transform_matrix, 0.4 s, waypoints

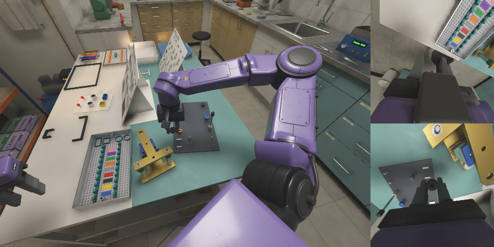R 435 -255 130, 1 0 -100, 56 83 0, 26. L 454 186 201, 0 0 -100, -16 -99 0, 42. Base. Head -40 49. Camera 110 -50 600, 51 -42 -75, -64 -77 0
right matrix: -0.827 0.563 0.006 0.435 0.563 0.827 -0.002 -0.255 -0.006 0.001 -1.000 0.130; gripper: 0.026
left matrix: 0.988 -0.157 -0.003 0.454 -0.157 -0.988 0.001 0.186 -0.003 -0.001 -1.000 0.201; gripper: 0.042
base: 0.000 0.000 0.000
head: -0.698 0.850

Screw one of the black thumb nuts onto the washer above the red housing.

right matrix: -0.996 0.086 0.001 0.380 0.086 0.996 -0.003 -0.191 -0.002 -0.003 -1.000 0.186; gripper: 0.018
left matrix: 0.988 -0.156 -0.001 0.454 -0.156 -0.988 0.000 0.187 -0.001 0.000 -1.000 0.201
head: -0.696 0.850
